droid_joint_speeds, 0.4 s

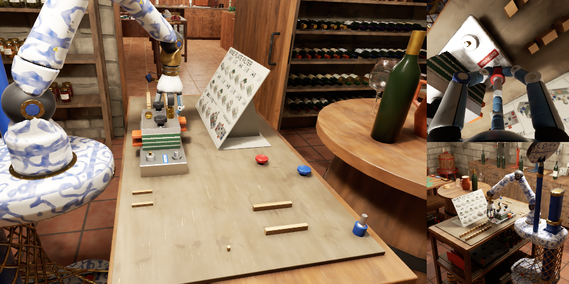R joints -22 24 13 108 -3 51 15, 414 237 82, -5 3 -100, 94 34 -4, 20, tips 0 -17 147, 15 9 146, -16 9 146. Torso joints 483. Base. Camera 324 -760 479, 22 86 -45, 97 -23 4

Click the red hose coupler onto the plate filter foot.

[0.00, 0.04, -0.01, 0.02, -0.01, -0.05, 0.00, 0.97, 0.000, -0.005, 0.003, 0.005, 0.002, 0.002, -0.005, 0.002, 0.003, 0.000, 0.000, 0.000, 0.000]
